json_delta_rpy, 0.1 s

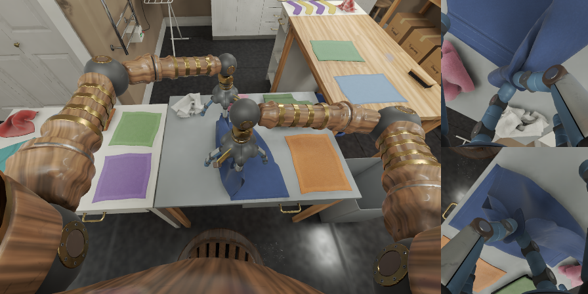R 436 -29 1027, 0 0 -100, 99 13 0, 0, tips 0 -8 178, 116 0 177, 0 12 178, -115 0 177. L 753 39 952, 0 0 -100, -100 -8 0, 0, tips 0 11 175, 116 0 177, 0 -9 174, -115 0 177. Base. Head 5 58. Camera 107 5 1672, 52 5 -85, 9 -100 0

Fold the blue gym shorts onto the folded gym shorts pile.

{"right": {"position": {"x": 1.9, "y": -12.8, "z": -6.5}}, "left": {"position": {"x": 1.0, "y": -8.4, "z": -3.7}}}
